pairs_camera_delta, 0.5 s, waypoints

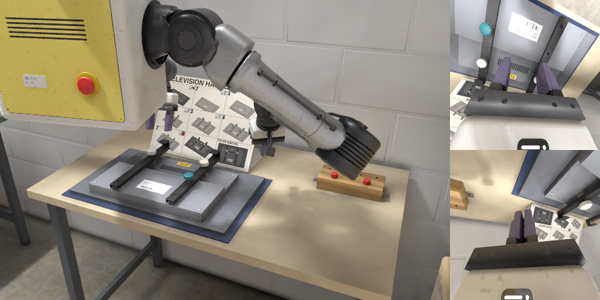R 117 -3 1254, -4 69 72, -98 10 -15, 4. L -202 -72 1285, -8 99 10, -97 -10 23, 48. Base. Camera 1531, -1 -89 -45

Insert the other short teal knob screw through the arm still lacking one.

R: position x=-125 y=-13 z=+27 rotation rx=+5.9 ry=-15.3 rz=-5.0 grip=-4 | L: position x=-25 y=-12 z=+23 rotation rx=-7.6 ry=-32.2 rz=-16.6 | base forward=+0 left=+0 turn_left=+0.0
